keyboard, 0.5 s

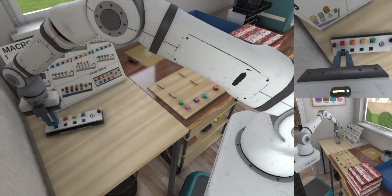R -364 520 423, -1 100 0, 96 1 28, 15. Base. Camera 577, -3 70 72, 100 4 0

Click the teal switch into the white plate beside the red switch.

> f13 x15
